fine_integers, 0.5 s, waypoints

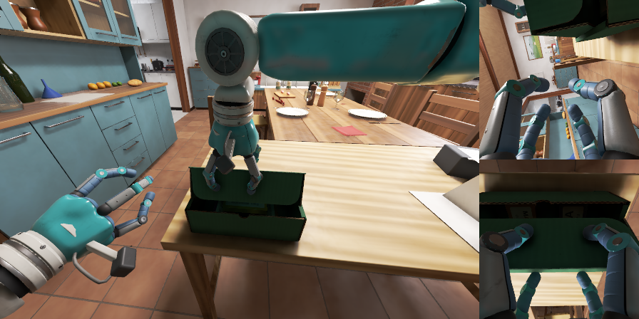R 426 42 909, 16 1 -99, 70 71 12, 77, tips 0 -48 124, 45 0 123, 0 42 123, -44 0 123. L 368 212 914, 97 -20 -10, -20 -56 -81, 36, tips 0 25 124, 25 0 123, 0 -25 123, -25 0 123. Base. Head 5 32. Camera 165 8 1109, 85 8 -53, 9 -100 0
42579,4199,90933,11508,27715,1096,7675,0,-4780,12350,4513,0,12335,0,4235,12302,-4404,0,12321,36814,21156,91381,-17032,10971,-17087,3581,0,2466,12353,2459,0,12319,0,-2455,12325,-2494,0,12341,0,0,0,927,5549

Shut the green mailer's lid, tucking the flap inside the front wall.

42278,3970,89406,10805,26014,1995,6757,0,-4568,12304,3359,0,12205,0,3674,12240,-3653,0,12252,36872,21157,91356,-17035,10973,-17083,3631,0,2464,12357,2406,0,12306,0,-2569,12247,-2526,0,12351,2,-2,0,947,5548
